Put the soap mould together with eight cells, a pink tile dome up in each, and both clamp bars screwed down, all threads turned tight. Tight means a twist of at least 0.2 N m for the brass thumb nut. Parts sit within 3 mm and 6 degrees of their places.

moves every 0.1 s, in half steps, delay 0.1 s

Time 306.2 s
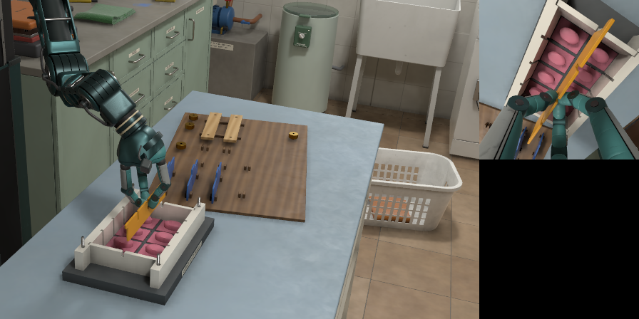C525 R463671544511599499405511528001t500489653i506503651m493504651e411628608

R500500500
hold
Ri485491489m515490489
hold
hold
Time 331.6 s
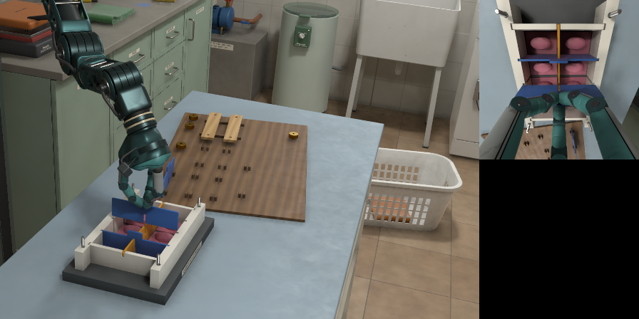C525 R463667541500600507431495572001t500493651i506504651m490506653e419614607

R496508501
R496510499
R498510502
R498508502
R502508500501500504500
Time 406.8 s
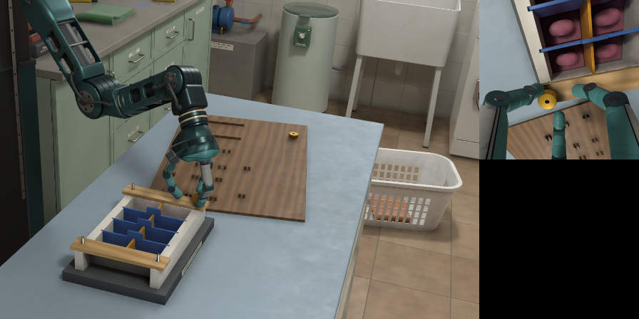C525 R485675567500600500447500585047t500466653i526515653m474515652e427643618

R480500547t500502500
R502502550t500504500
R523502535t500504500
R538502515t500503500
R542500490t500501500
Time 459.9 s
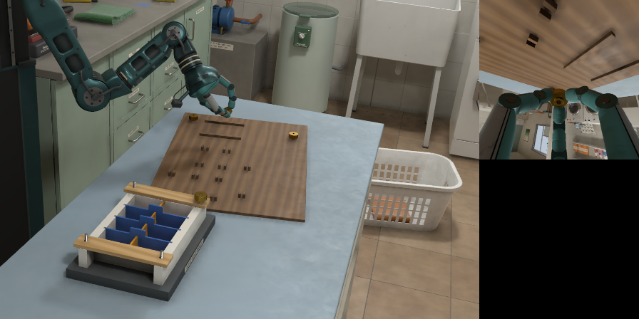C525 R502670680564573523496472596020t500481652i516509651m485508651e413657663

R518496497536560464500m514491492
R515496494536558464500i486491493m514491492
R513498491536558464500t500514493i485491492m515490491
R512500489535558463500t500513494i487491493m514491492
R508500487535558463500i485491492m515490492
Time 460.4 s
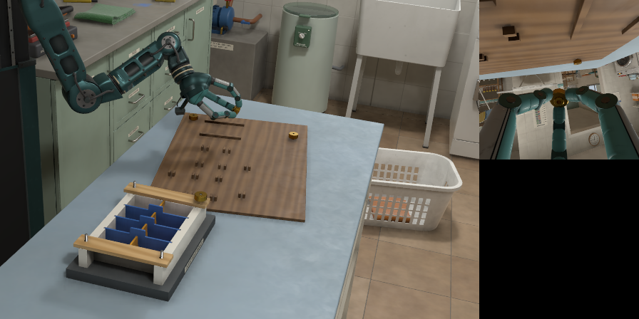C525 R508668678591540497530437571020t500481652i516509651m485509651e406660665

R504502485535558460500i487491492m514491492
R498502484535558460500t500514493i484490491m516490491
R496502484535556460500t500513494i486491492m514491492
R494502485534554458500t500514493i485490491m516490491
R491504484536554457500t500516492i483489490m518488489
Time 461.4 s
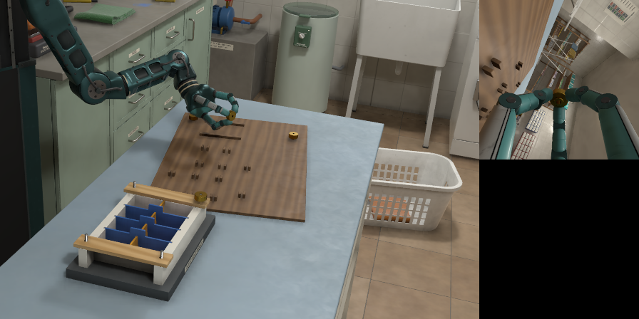C525 R502670668563502422496400495020t500481652i516509651m485508651e412655674

R476510495535550453500i481488489m519487488
R475514496535550453500i481488489m519487488
R473516497537550451500i481488489m519487488
R476518500538548450500i482488489m519487488
R476520505537548451500i482488489m519487488
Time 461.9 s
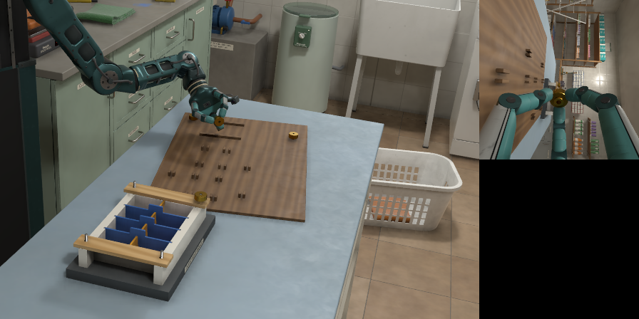C525 R495673667528509405453414478020t500481652i516509651m485509651e417651679

R477528506537548451500i482488489m518487488
R479538508535544453500i482488489m518487488
R485546506528534460500i482488489m518487488
R489548505520522473500i482488489m518487488
R495532504509512486500i482488489m518487488
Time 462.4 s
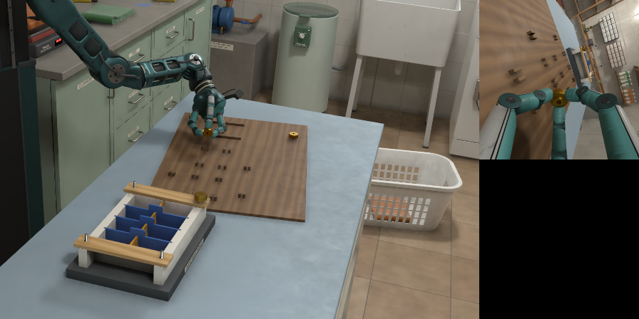C525 R490684669500533405417448482020t500481652i516509651m485509651e422647682

R497512502504504495500i482487489m518487488
Ri482487489m518487488
Ri482487489m518487488
Ri482487489m518487488
Ri482487489m518487488
R502502499i482487489m518487488
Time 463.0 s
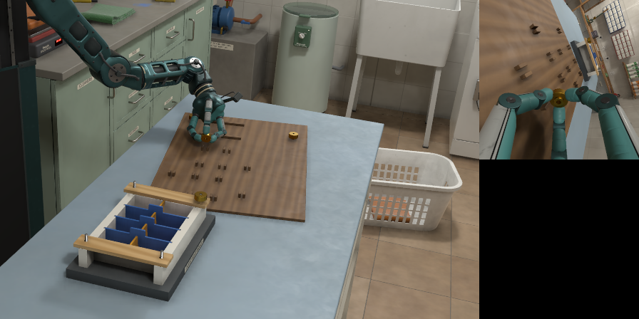C525 R489686669499534406415450483020t500481652i516509651m485509651e422647682

R500508500497500500500i482487489m518487489
R500514500496500501500i482487489m518487489
R500514500496500501500t500515493i485489491m515488491
R500510500t500512494i489491493m511490493
R500506500i489491493m511490493
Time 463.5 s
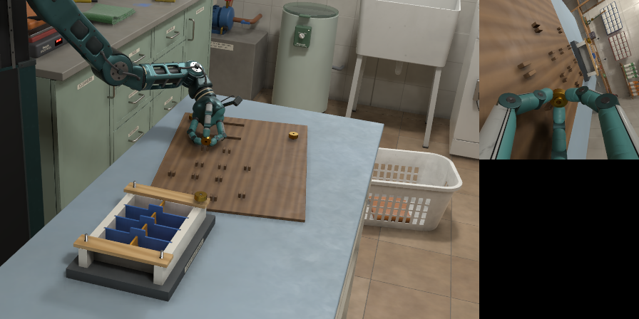C525 R489689669499531405415449484020t500481652i516509651m485509652e423646683

Ri489491493m511490493
Rt500513494i488490493m512489493
Ri487490493m513489492
Rt500510495i490492494m510491494
Rt500503498i497497498m503497498
Rt500499500i501500500m499500500
Rt500499500i501501500m499501500
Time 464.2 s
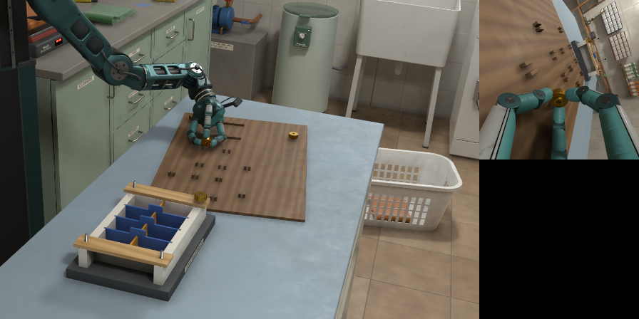C525 R489689669499532405415450484023t500480652i517510651m484509652e423646683

Rt500498500i502501500m499501500
Rt500498500i502501500m498501500
Rt500496500i503502500m497502500
Rt500497500i502501500
hold
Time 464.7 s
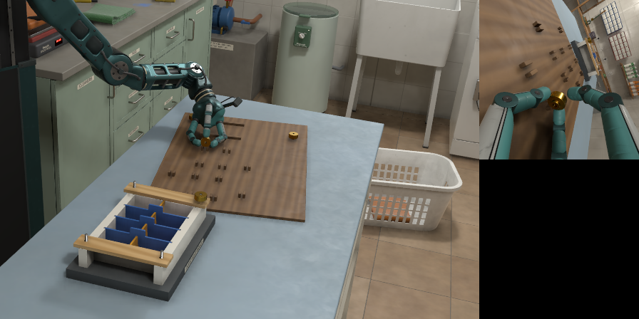C525 R489689669499532405415450484029t500476652i520511651m481511652e423646683

Rt500499500i501501500m497502500
hold
Rt500499500i502501501
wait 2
R498500501t500494500i505503500m495503500
R501498504i505503500
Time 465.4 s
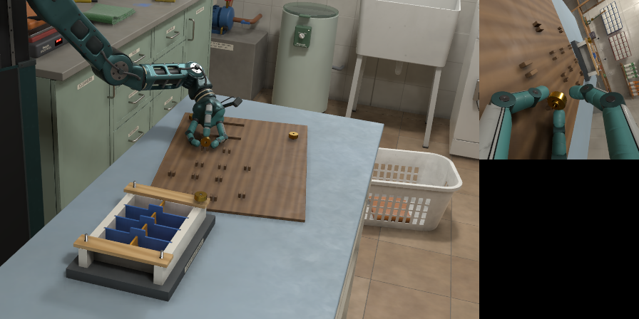C525 R489689669499532405415450484037t500473652i523513652m477513652e423646683

R501494509504500499500
R502488513509500499500
R500486517513500501500
R501480519516500501500
R506466515520500508500
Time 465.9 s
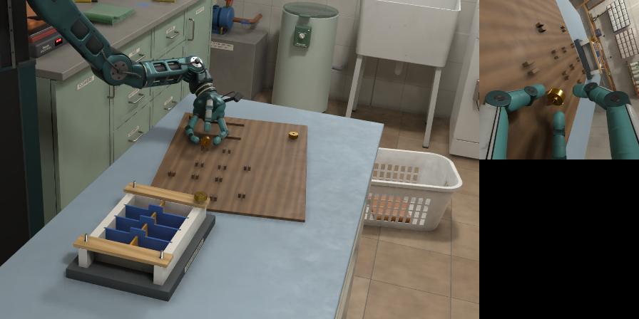C525 R489687672499538408415451480046t500468652i527516652m473516652e423646683

R512454506526496516500
R518450497542490524500
R522454489557484531500
R521462485565478532500
R518470484568474530500
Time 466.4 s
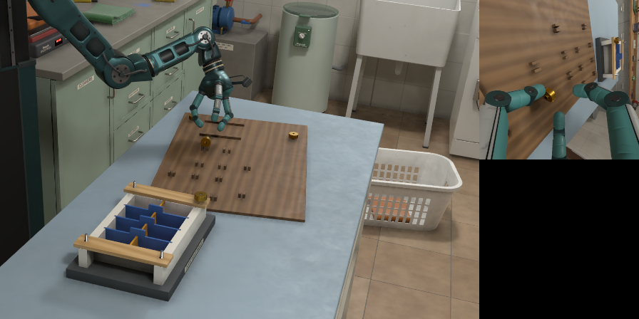C525 R494676673496572431430449450046t500468652i527516652m473516652e428646676

R512478486570474526500
R508482487571472523500
R502488486572472517500
R498494487571472513500
R493498487573472509500
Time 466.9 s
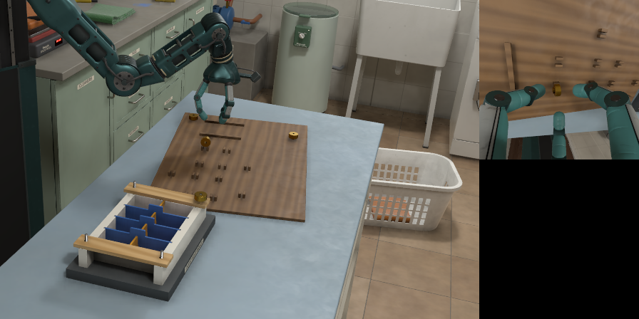C525 R495672672493598484456482412047t500468652i527516652m473516652e434645658

R491502487573472506500
R488506487576474499500
R485510486577476494500
R484512484576482489500
R484516482576486485500
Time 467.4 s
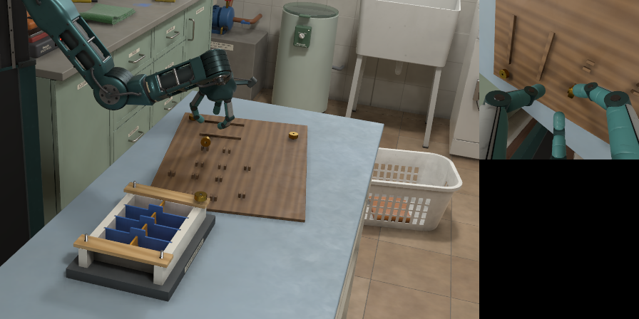C525 R492673670493589546478544413047t500468652i527516652m473516652e430648641

R485522479575490478500
R485528476572494473500
R489536478558498475500
R493536483540502481500
R496524491521502488500
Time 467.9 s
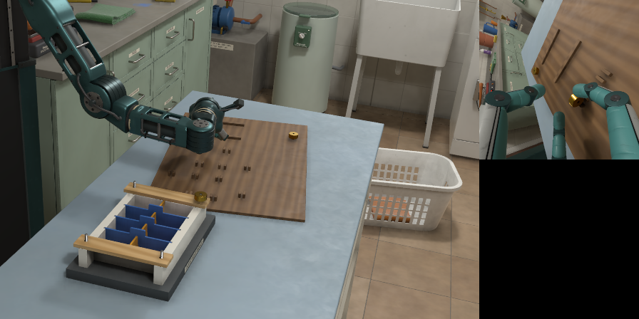C525 R489680666504551586495586449047t500468652i527516652m473516652e427648631

hold
hold
hold
R500514507
R502526513
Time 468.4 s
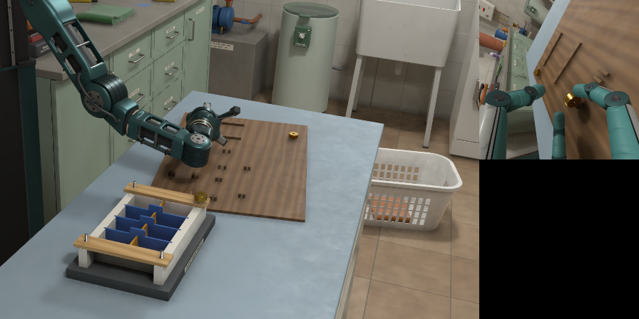C525 R489682666506549587497587451047t500468652i527516652m473516652e428647631

R502530513
R503526510
hold
R501504502
hold
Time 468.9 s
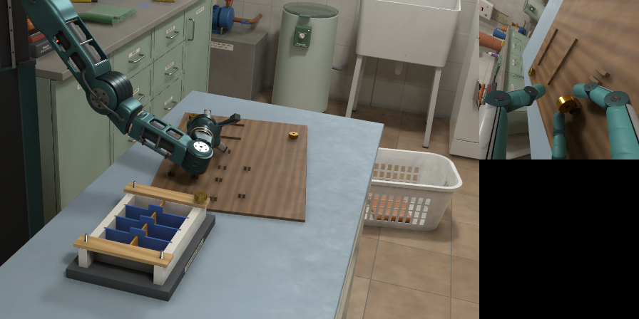C525 R490687668506549587497587451047t500468652i527516652m473516652e431645631

hold
Rt500502500i498499500m502499500
Rt500507500i493496500m507496500
Rt500511500i490494500m510494500
Rt500511500i490494500m510494500
Rt500501500i498499499m502499499
Rt500502499i494496497m506497497
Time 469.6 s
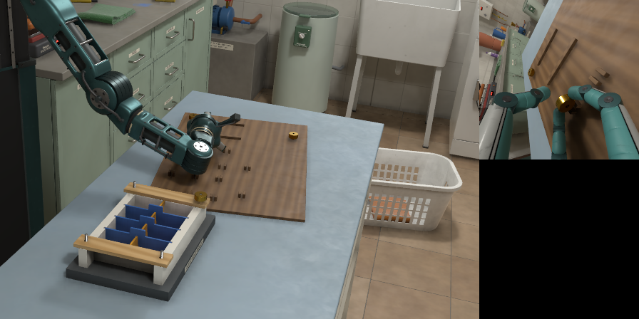C525 R490687668506549587497587451029t500478652i520511653m480511653e431645631

Rt500506496i488493493m511493493
Rt500511495i484491492m516491492
Rt500508496i485491492
Rm514492493
hold
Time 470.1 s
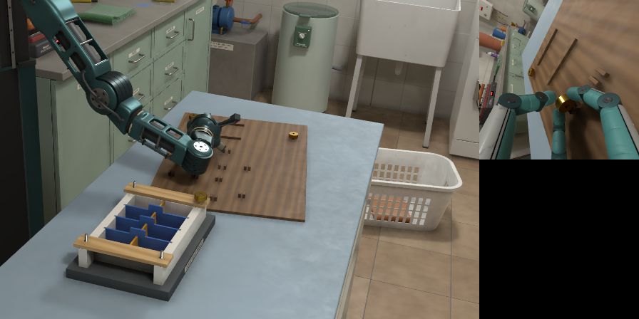C525 R490687668506549587497587451020t500488647i519511652m482510651e431645631

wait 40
R500498500
R500496500
R500494500
R500492500
hold
R500496500
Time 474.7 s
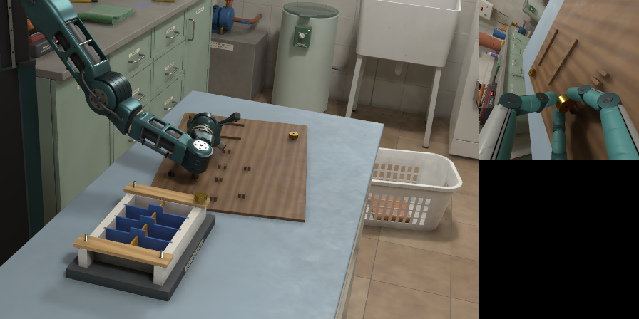C525 R490686668506549587497587451020t500488647i519511652m482510651e430646631

hold
hold
hold
R499492498
R499484498498502504500
R496478495492508516500
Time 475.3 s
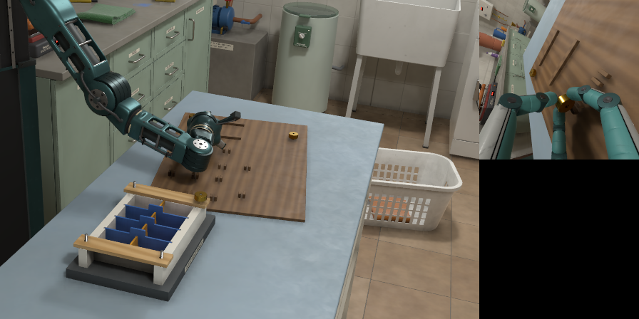C525 R490684668506549587497587451020t500488647i519511652m482510651e428647632

R493476490485516528500
R491482484474524539500
R489492481462528547500
R492498481455528547500
R493502483452530542500
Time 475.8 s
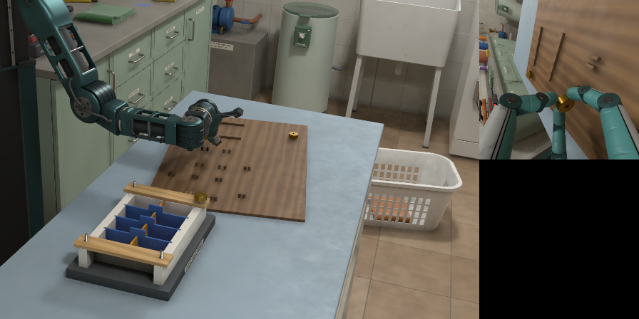C525 R488681664503566575467572439020t500488647i519511652m482510651e419654635

R492508486447532536500
R492510486442534529500
R492510489442536525500
R493510490444540521500
R494514492444546515500
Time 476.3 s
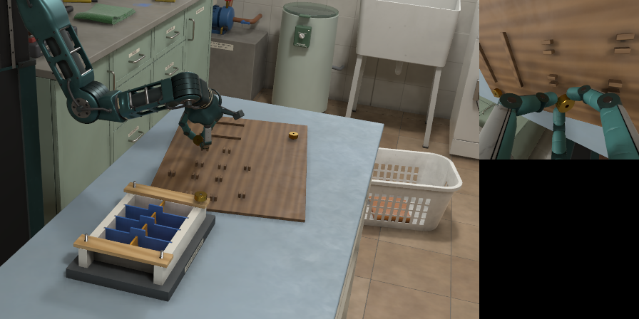C525 R486684660495593537431524431019t500488647i519511652m482510651e416656641

R496518491447548511500
R495522494456544507500
R496522495466536505500
R498516497481520501500
R500506497493508500500
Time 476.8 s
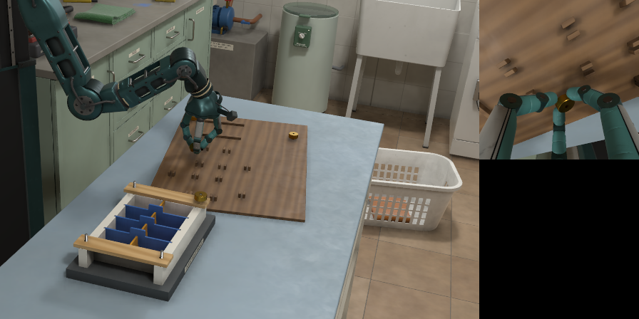C525 R484689657492600498408492462019t500488647i519511652m482510651e413658651

hold
R499500498
hold
hold
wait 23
R497508500
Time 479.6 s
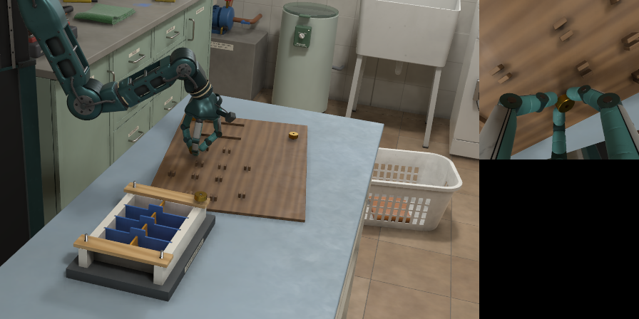C525 R484690656492600496407491463019t500488647i519511652m482510651e413658651

R497516500
hold
R500504500
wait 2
R500500500t500499501
Rt500495502i491495495m508496496
Rt500488504i500500499m499501500
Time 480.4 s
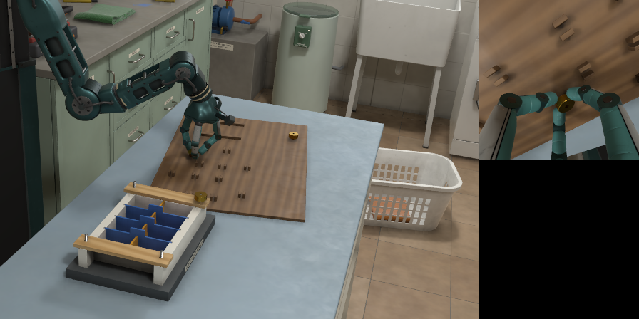C525 R484692656492600496407491463020t500488647i519511652m482510651e412659651

Rt500484505i506504501m493504502
Ri507504501m492504501
Ri507504501m493504501
Rt500496501i503502500m497502500
Rt500496501
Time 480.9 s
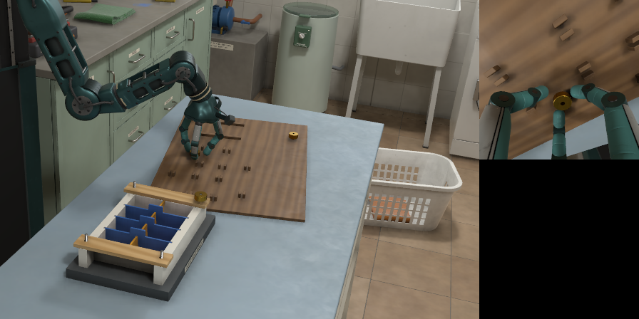C525 R484692656492600497407491463041t500473652i526515653m474515652e412659651

Ri499499500
R497502500502500496500
R493502497504500492500t500496500
R489502495505500489500t500497500
R490502497505500489500t500498500
R494500499t500501500
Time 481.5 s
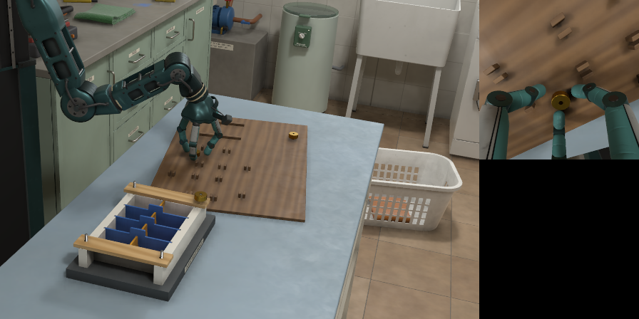C525 R483692656498600499407498463044t500468652i525515652m474515652e407661650

Rt500502500
hold
hold
hold
hold
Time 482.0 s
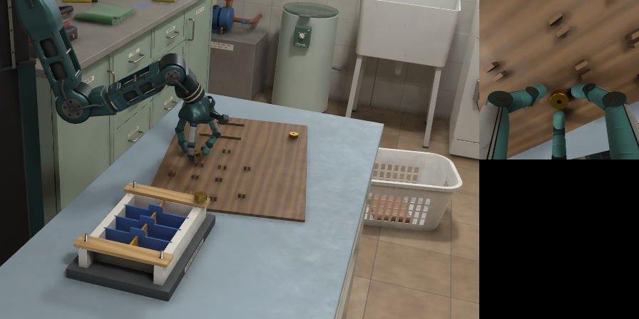C525 R483692656499600500407499463043t500470652i525515652m474515652e406661650

Rt500506500i495497500m505497500
Rt500512500i490494500m510494500
Rm510494500
Rt500504499i494497498m505497498
Rt500512494i484491491m515491492
Rt500516491i479488487m519489488
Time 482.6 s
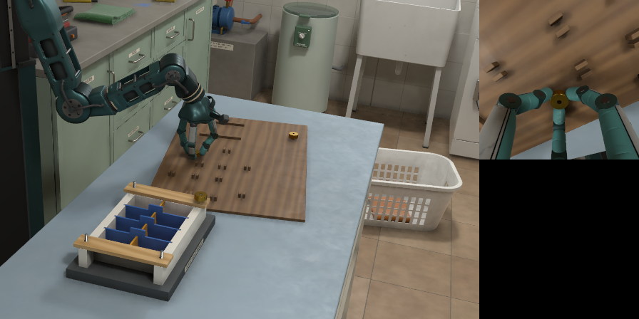C525 R483692656499600500407499463022t500481652i517510652m483510651e406661650

R500492500t500518491i478487487m521488488
R500480500t500521489i474485483m525486484
R500462500t500522488i474485482m525485483
R500446500
R500452500m524486484
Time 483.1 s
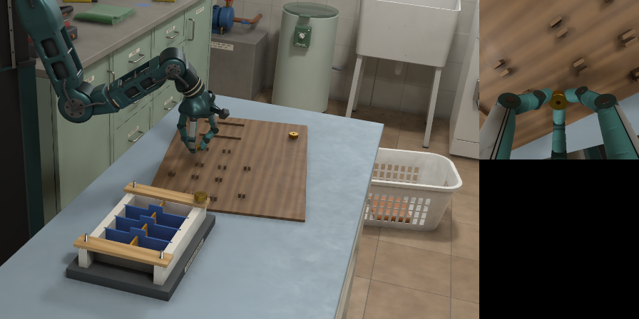C525 R482685656500600500407500463019t500481651i515509651m485509651e409660650

R500476500
hold
R500500500i475485483
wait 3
R502498499i476484483m523485484
Ri476484483m523485484
Ri476484483m523485484
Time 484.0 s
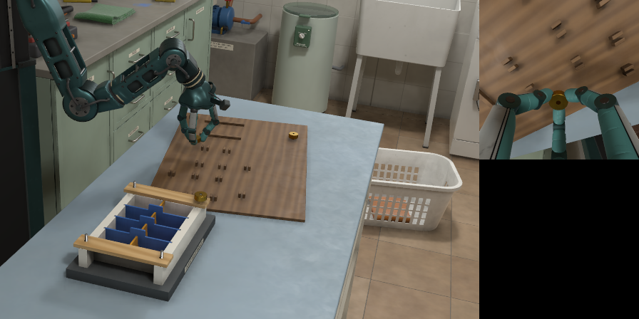C525 R483682656499600500407499463019t500481651i515509651m485509651e411659650

Ri476484483m523485484
Ri476484483m523485484
R502494499i476484483m523485485
R503472490i476484483m523485485
R508450477i476484483m523485485
R517442446500498500500i476484483m523485484
R524444416i476484483m522485484
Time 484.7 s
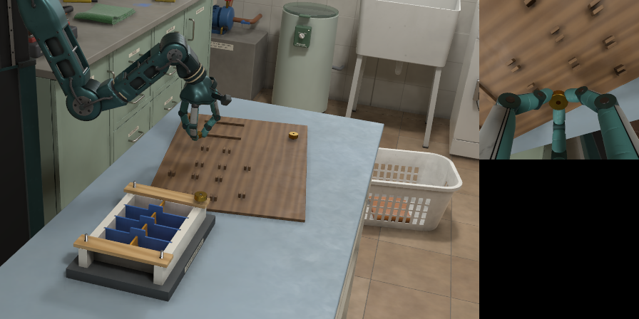C525 R483677654500600500407500463019t500481651i515509651m485509651e414658649

R523456395500498500500i477483484m522485485
R520470387500498500500i477483484m522485485
R513480385i477483484m522484485
R507484384498498501500i477483484m522484485
R500490384i477483484m522484485
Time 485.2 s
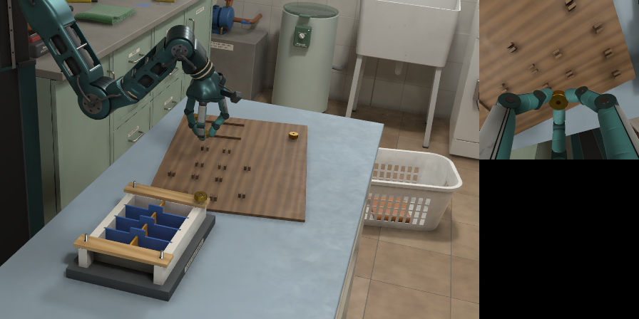C525 R489667628500600500408500461019t500481651i515509651m485509651e424651637

R496494385500498500500i477483484m522484485
R490496384500498500500i477483484m522484485
R483498384500498500500i477483484m522484485
R474498385500498500500i477483484m521484485
R470498386500498500500i477483484m521484485
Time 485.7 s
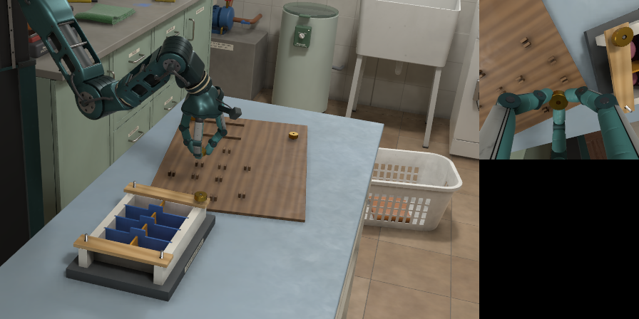C525 R486665595499600500409499459019t500481651i515509651m485509651e426643617

R465498390i477483484m521484485
R459500392500498500500i477482484m521484485
R452500392i477482484m521484485
R448500394498498501500i477482484m521484485
R444500398i478482483m521484485
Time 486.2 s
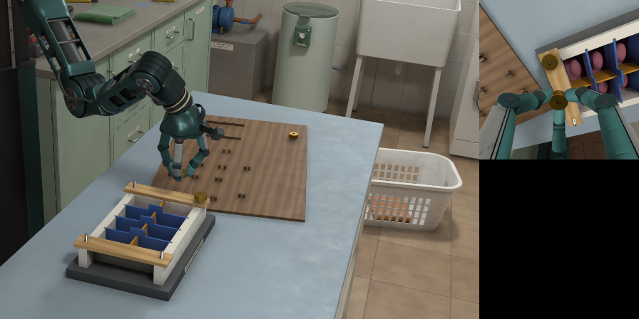C525 R477665569499600501409499458019t500481651i515509651m485509651e422637604

R439500401500498500500i478482484m521484486
R433500403500498500500i478482484m521484486
R431502407i478482484m520484486
R426504411500498500500i478482484m520484486
R422504416i478482484m520484486
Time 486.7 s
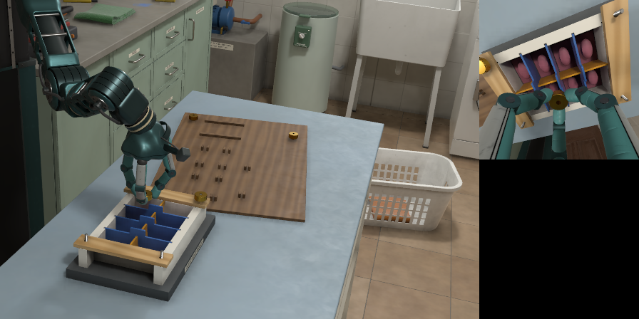C525 R461666543498600501410499457019t500481651i515509651m485509651e415628590

R417506419499498498500i479482484m520484486
R418512424497498500500i479482484m520484486
R434520442498498501500i479482484m520484486
R455522461i479482484m520484486
R477516482i479482484m520484486
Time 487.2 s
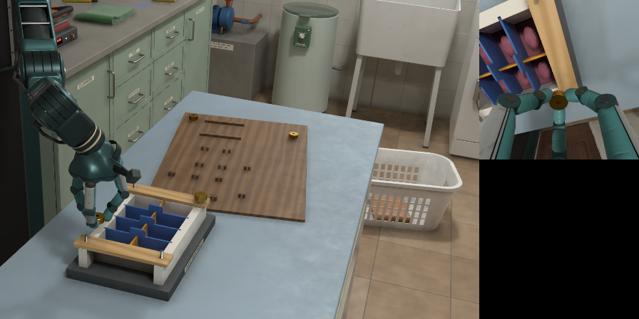C525 R441668524499600501411500455019t500481651i515509651m485509651e405616578

Ri479482484m520484486
Ri479482484m520484486
Ri479482484m520484486
Ri479482484m519484486
Ri479482484m519484486
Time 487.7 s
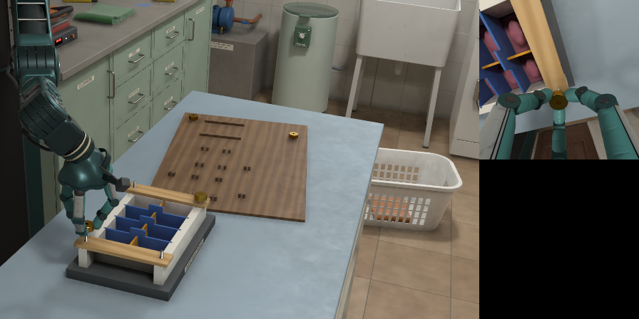C525 R438671521499600501411499455019t500481651i515509651m485509651e403614576

Ri479482484m519483486
R500502500t500523487i479482484m519483486
R500504500i479482484m519483486
R500506500i479482484m519483486
R500508500i479482484m519483486
R500508500i479481484m519483486
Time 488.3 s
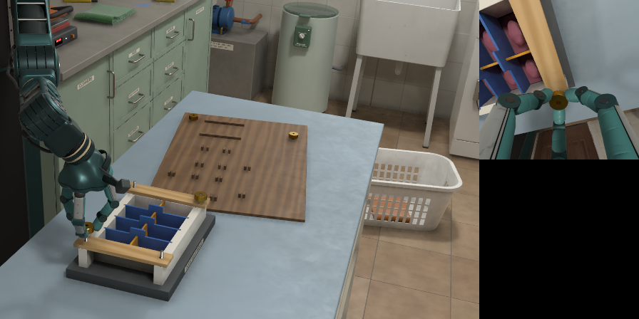C525 R438672521499600501411499455019t500481651i515509651m485509651e403614576

R500508500i479481484m520483486
Ri479481484m519483486
Rt500522488i479481484m519483486
Ri479481484m519483486
Ri479481484m519483486
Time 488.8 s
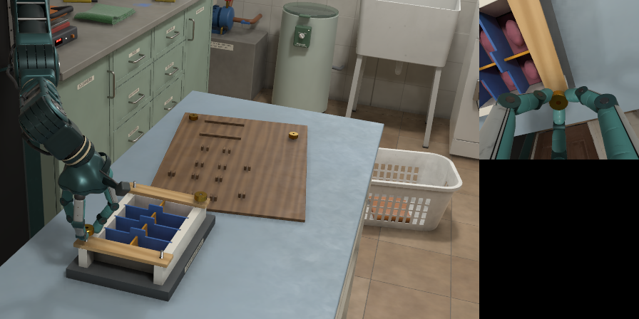C525 R438673521499600501411499455019t500481651i515509651m485509651e403613576

R500500500t500523487i479481484m519483486
R500492500i479481484m519483486
R500486500i479481484m519483486
R500488500i479481484m519483486
Ri479481484m519483486
Ri479481484m519483486
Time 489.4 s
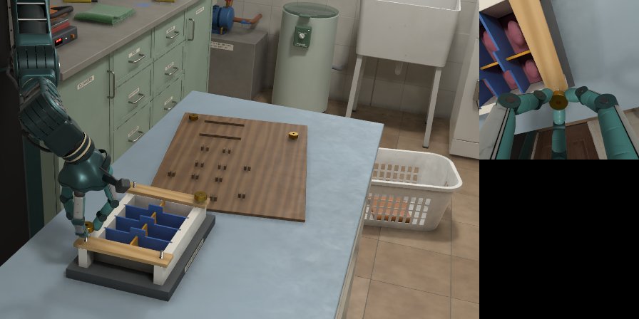C525 R438671521499600501411499455019t500482651i515509651m485509651e403613576

Ri479481484m519483486
R500500500501500502500i479481484m519483486
R501500502i479481484m519483486
R501502502504498502500i479481484m519483486
R500506500i479481484m519483486
R499506498i479481484m519483486
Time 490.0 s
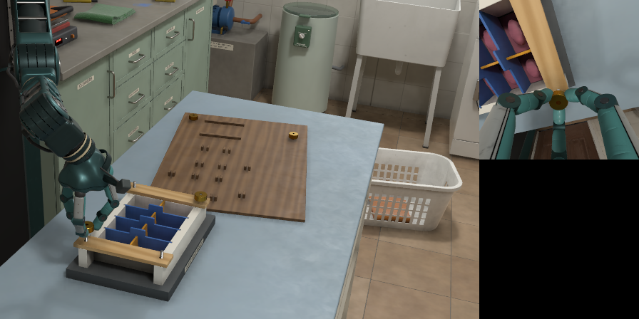C525 R438671522497600502411499454019t500482651i515509651m485509651e404611575

R500506497i479481484m519483486
R502502499i480481484m519483486
R504498502i480481484m518483486
Ri480481484m518483486
R500500503i480481484m518483487
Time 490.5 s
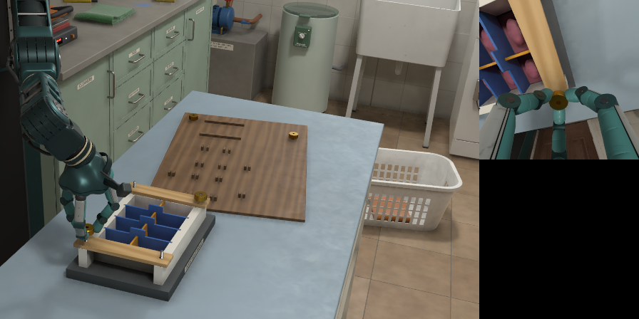C525 R439672521497600503411499454019t500482651i515509651m485509651e404609574

R497500502i479481484m519482487
R497502500i479480484m519482487
R499504498i480480484m519482486
Ri480481484m519482486
R500502500t500522488i480481485m518482487
